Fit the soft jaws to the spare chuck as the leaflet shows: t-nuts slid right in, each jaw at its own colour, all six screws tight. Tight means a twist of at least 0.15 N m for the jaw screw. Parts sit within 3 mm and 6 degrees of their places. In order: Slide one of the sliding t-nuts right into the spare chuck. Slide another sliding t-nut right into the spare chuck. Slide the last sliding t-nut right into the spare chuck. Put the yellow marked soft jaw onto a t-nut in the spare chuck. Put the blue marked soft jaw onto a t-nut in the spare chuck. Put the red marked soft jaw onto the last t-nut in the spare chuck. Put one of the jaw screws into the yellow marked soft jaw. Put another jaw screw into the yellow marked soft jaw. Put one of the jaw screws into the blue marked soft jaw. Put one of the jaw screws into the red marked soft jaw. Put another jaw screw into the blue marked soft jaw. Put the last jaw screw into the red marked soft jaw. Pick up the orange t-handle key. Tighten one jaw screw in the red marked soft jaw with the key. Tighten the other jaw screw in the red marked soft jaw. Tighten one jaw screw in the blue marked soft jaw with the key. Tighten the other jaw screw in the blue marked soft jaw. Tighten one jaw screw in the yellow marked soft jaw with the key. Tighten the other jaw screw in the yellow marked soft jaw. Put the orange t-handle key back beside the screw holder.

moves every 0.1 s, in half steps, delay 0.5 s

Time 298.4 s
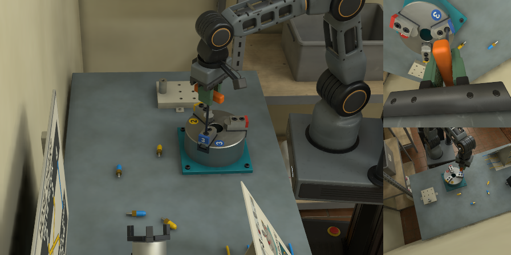C538 R519733571501600500429500429017e596675606

R500500500499618498500
R500500500499620498500
R500500500500618500500
R500500500500618500500
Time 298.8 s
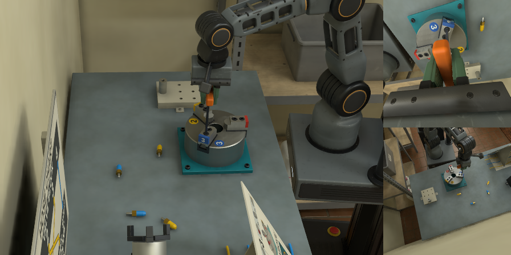C538 R519733571501600500400501508017e596675606

R500500500500620500500
R500500500500618500500
R500500500500618500500
R501500502500618500500
